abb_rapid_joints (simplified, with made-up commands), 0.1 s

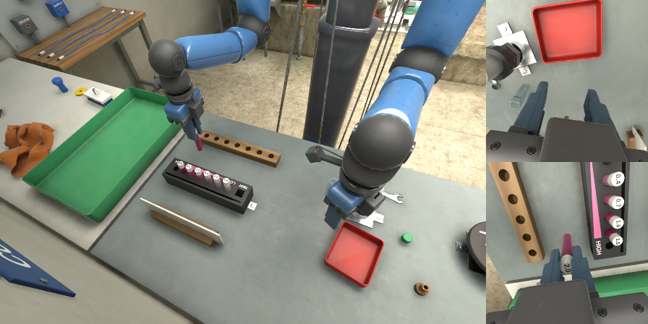R joints 6 -2 112 0 -110 -100, 412 -246 145, 0 1 -100, 100 8 0, 15. L joints -5 5 103 0 -108 72, 458 183 141, 0 0 -100, 92 -39 0, 50. Torso joints 815. Base. Camera 732 153 624, -48 -37 -79, -51 86 -9
T_ROB_R: MoveAbsJ [5.5,-2.3,112.1,0.4,-110.0,-100.0], v10, fine, tool0;
T_ROB_R: g_MoveTo 15.5;
T_ROB_L: MoveAbsJ [-4.9,4.7,103.4,-0.1,-108.2,72.2], v10, fine, tool0;
T_ROB_L: g_MoveTo 50.4;
Set_torso [815.3];
Set_base [0.0,0.0,0.0];

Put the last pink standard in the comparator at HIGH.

T_ROB_R: MoveAbsJ [8.9,4.1,104.4,0.1,-108.5,-103.5], v400, fine, tool0;
T_ROB_R: g_MoveTo 12.5;
T_ROB_L: MoveAbsJ [-4.9,4.8,103.2,-0.1,-108.1,72.2], v10, fine, tool0;
